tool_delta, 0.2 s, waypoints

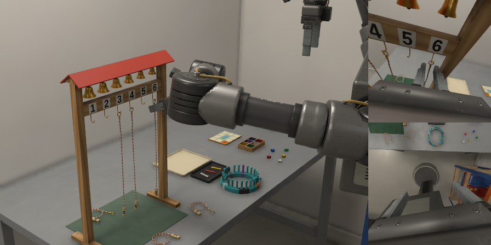R 357 297 1345, 0 100 0, 42 0 91, 110. L -84 489 1377, -72 38 58, 63 0 78, 20. Base. Camera 835, 0 36 93, 100 0 0

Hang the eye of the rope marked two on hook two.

R500500500 L500500500500499500480 B500500500
